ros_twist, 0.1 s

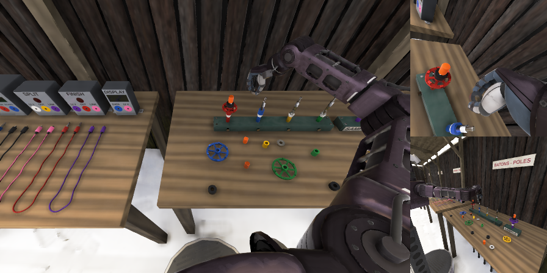R 555 -370 179, 1 0 -100, 99 16 1, 22, tips 13 20 104, 19 53 105, 5 57 105, -9 35 47, -18 35 42. Base. Camera 122 -28 559, 58 -20 -79, -33 -95 0

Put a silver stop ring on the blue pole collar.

twist: {linear: {x: -0.103, y: -0.069, z: 0.025}, angular: {x: -0.05, y: -0.02, z: 0.29}}
gripper: {position: 0.007}
thumb: {thumb_x: 0.000, thumb_y: 0.000, thumb_z: 0.000}
index: {index_x: 0.000, index_y: 0.000, index_z: 0.000}
middle: {middle_x: 0.000, middle_y: 0.000, middle_z: 0.000}
ring: {ring_x: 0.000, ring_y: 0.000, ring_z: 0.000}
little: {little_x: 0.000, little_y: 0.000, little_z: 0.000}
cmd_vel: {linear: {x: 0.000, y: 0.000}, angular: {z: 0.00}}
